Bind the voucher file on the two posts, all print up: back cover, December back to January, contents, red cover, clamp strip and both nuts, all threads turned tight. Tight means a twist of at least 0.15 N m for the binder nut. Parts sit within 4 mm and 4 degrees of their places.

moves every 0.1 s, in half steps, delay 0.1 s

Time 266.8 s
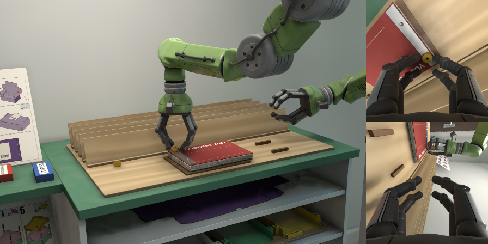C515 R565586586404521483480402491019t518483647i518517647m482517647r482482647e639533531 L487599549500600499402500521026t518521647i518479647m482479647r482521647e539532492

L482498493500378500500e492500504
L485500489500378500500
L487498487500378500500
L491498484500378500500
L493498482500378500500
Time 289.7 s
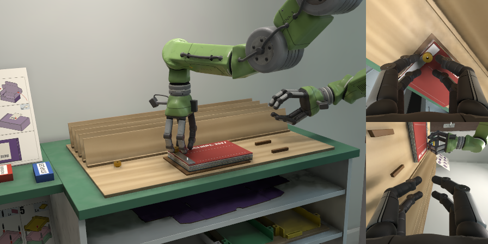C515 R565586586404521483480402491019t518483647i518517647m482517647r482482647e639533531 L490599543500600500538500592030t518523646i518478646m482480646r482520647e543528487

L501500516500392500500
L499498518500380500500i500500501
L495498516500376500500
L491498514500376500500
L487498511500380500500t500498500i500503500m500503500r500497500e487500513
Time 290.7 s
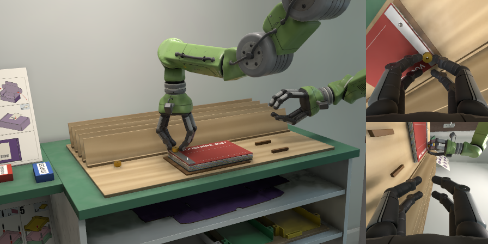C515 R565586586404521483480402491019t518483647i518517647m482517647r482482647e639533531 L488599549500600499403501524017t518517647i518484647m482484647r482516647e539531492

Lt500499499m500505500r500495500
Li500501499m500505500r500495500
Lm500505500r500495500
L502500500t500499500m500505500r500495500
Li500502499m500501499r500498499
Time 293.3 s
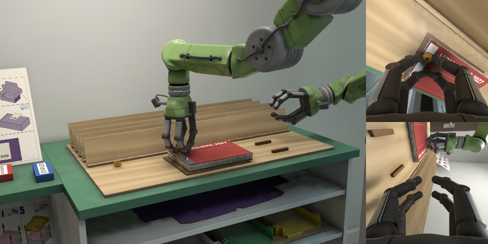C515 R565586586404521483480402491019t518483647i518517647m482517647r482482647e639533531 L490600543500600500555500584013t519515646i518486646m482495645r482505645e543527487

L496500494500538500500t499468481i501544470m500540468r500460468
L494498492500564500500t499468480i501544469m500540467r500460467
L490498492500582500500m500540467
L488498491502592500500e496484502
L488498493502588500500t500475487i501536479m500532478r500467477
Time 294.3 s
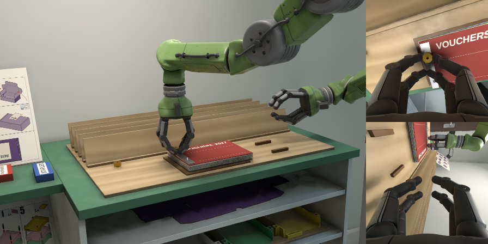C515 R565586586404521483480402491019t518483647i518517647m482517647r482482647e639533531 L487600541500600500599500517018t519517646i518483647m482493646r482507646e542524488

Lt500505499i500495499m500493500r500506500
Lt500506500i500494500m500489501r500512501
Li500496500m500489501r500512501
L502498500500496500500t500501501i500500501r500508501
L504498500500478500500t500498501m500496501r500504501
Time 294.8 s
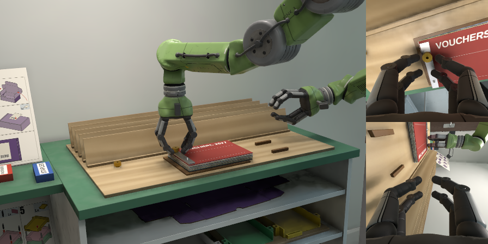C515 R565586586404521483480402491019t518483647i518517647m482517647r482482647e639533531 L487600541500600500599500517029t519523646i518478646m482482646r482518646e542524488

L508500500500456500500
L512500503500426500500
L514498507500402502500r500501500
L514498509500392502500
L512500511500390500500
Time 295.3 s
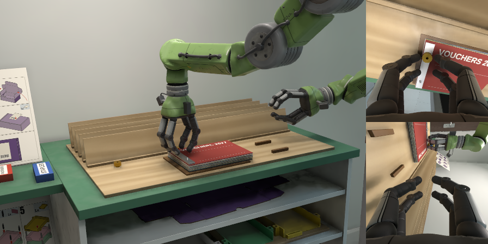C515 R565586586404521483480402491019t518483647i518517647m482517647r482482647e639533531 L489600542500600499573501568025t519521647i518479647m482479647r482521647e543526487

L509500512502388500500
L505498514500392500500t500497500i500503500m500503500r500497500
L503498512500410500500t500495500i500506500m500505500r500495500
L502498510500434500500t500495500m500505500r500495500
L502500504500464500500t500495500i500506500m500505500r500495500
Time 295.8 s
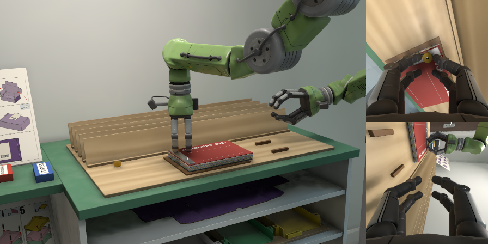C515 R565586586404521483480402491019t518483647i518517647m482517647r482482647e639533531 L491600545500600500493500600019t519518647i518483647m482483647r482518647e542529489

L500500500500486500500t500501500i500501500m500505500r500495500
Lt500501500i500501499m500505500r500495500
Lm500506500r500495500
Lm500506500r500495500
Lm500506500r500495500
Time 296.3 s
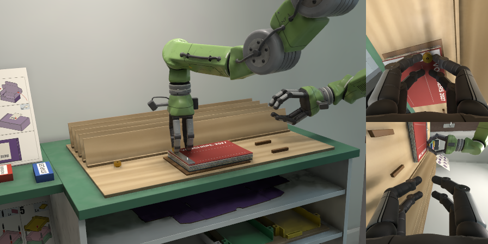C515 R565586586404521483480402491019t518483647i518517647m482517647r482482647e639533531 L491600546500600499482501598019t518518647i518483647m482490647r482511647e542529489

L502500498m500505500r500494500
Lt500495499i500506498m500505498r500495498
Lt500488496i500516494m500514492r500486493
Lt500483493i500523490m500522487r500479488
Li500523490r500480488
L502500498500504500500t500483493i500524489m500522488r500478488
L502500496500520500500r500478488
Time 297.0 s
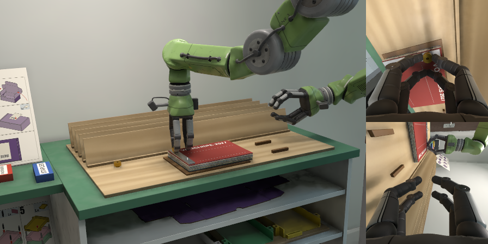C515 R565586586404521483480402491019t518483647i518517647m482517647r482482647e639533531 L491600546500600499483501598014t519516647i518485646m482495646r482506646e542529489

L502498492500540500500t500482492i500525488m500523487
L503498488500566500500i500526488m500524486r500477487
L501500486500584500500t499481491i500526487r500476486
L499500486500578500500t499484493i500523490m500521489r500480489
L498498490500558500500t499490496i500515494m500513493r500487494
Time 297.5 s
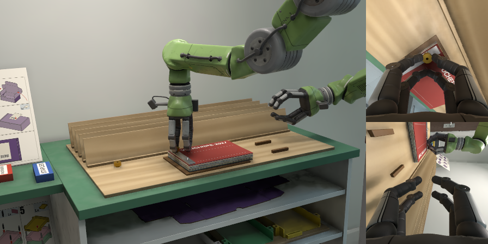C515 R565586586404521483480402491019t518483647i518517647m482517647r482482647e639533531 L491600544500600499525501597013t520515646i518485646m482495646r482506646e543528488

L498498494500532500500t499488495i500517493m500516492r500485492
Lt498486494i501520491m500519490r500482490
Lt498484493i501523489m500521488r500479488
Lt498483492i501525488m500523486r500477487
Lt499482491i501526487m500524485r500476486
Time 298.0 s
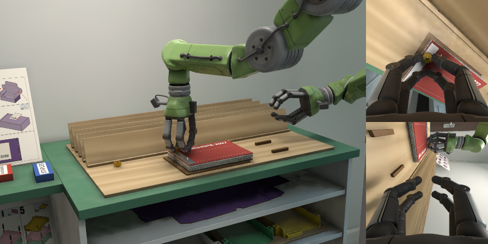C515 R565586586404521483480402491019t518483647i518517647m482517647r482482647e639533531 L490600543500600499550501587013t520515646i518485646m482495646r482506646e543528487

Lt499482492i501526487m500524486
L500498498502512500500t499473486i501537478m500535476r500466476
L498498496502528500500t498467480i501545468m500541466r500459466
L496498492500550500500i501545467m500542465r500458465
L492498492500574500500i501546467
L492500490500590500500i501545467
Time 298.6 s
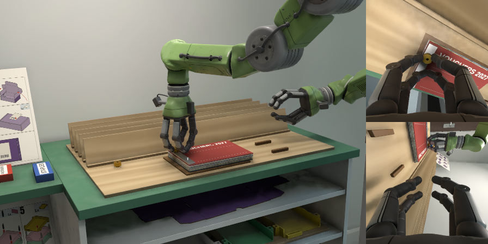C515 R565586586404521483480402491019t518483647i518517647m482517647r482482647e639533531 L489600542499600500569500573010t519513646i518487645m482496645r482505645e543527487

L495502486500594500500i501543469e496484500
L497500486498576500500t499483492i501524488m500524486r500476486
L505504482498540498500t500505502i500493503m500501500r500499500
Lt500509503i500488505m500498500r500502500
Lt500509503i500488504m500498500r500502500
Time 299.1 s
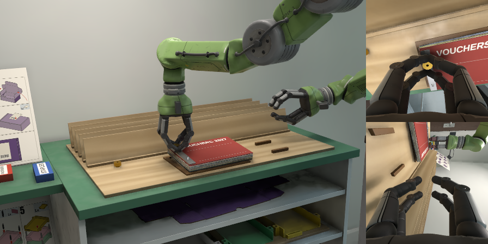C515 R566586586404521483480402492019t518483647i518517647m482517647r482482647e639533531 L487599543499600501598500522000t519508643i518495642m482495646r482507646e542524488

Lt500507502i500490503m500498500r500502500
Lt500505501i500490503m500497500r500502500
Lt500507501i500485503m500488500r500511500
Lt500505500i500486502m500487500r500511500
Li500493501
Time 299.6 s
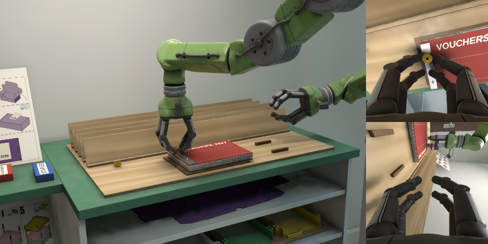C515 R565586586404521483480402491019t518483647i518517647m482517647r482482647e639533531 L487600541500600501598500522020t519519646i518482646m482490646r482511646e542524487

L504498500498492500500t499500500i500501500
L506498500498472500500t500500501r500502501
L510500502500448500500
L514500503500422500500
L514498505500404500500
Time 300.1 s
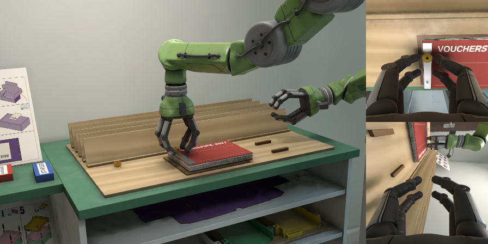C515 R565586586404521483480402492019t518483647i518517647m482517647r482482647e639533531 L489600541500600500589500546027t519521647i518478647m482480646r482521647e543525487

L512498507500396502500
L510500508500402502500t500495500i500504500m500503501r500495500
L508500506500422500500t500494500i500505500m500504501r500494500
L504498506502448500500t500494499i500505500m500504500r500494499
L502498502500474500500t500499499i500505500m500506499r500494499
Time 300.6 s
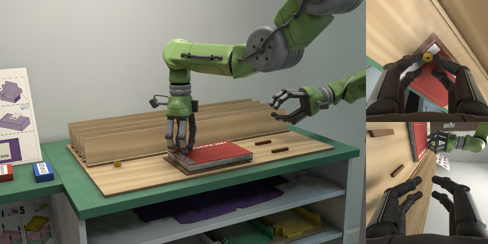C515 R565586586404521483480402491019t518483647i518517647m482517647r482482647e639533531 L491600543500600499534501594021t519518647i518481647m482481647r482517647e543528487

Li500505500m500506500r500494500
Li500500499
L500500498i500499500m500505500r500495500
Lt500499500m500506500r500494500
Lm500506500
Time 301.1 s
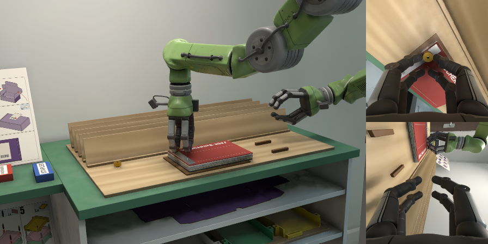C515 R565586586404521483480402491019t518483647i518517647m482517647r482482647e639533531 L491600543500600499523501597019t519519647i518483647m482489647r482509647e543528487

Lm500505500r500496500
L500500498t500493498i500510497m500508496r500492496
Lt500485494i500521491m500519489r500481489
L500500498t500478490i500530484m500528482r500471481
hold
L498500498500508500500t500478490i500529485m500528483r500472482
L496498496500530500500
